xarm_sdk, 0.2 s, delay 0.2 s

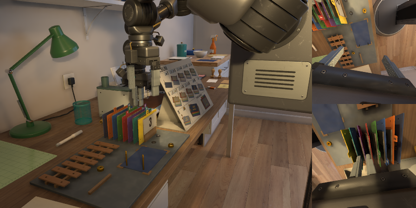R 534 -70 148, 0 0 -100, 100 7 0, 13. L 399 101 257, 0 0 -100, -93 38 0, 110. Base. Camera 9 701 422, 48 -83 -29, -87 -49 -2
right.set_servo_cartesian([533.9, -70.3, 148.1, 180.0, 0.1, 93.8])
right.set_gripper_position(103)
left.set_servo_cartesian([398.9, 101.4, 256.7, -180.0, 0.0, -112.3])
left.set_gripper_position(850)
base.move(0.0, 0.0, 0.0)

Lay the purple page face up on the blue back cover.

right.set_servo_cartesian([533.6, -71.1, 108.1, 180.0, 0.1, 93.8])
left.set_servo_cartesian([399.3, 101.5, 256.6, -180.0, 0.0, -112.3])
base.move(0.1, 0.0, 0.0)
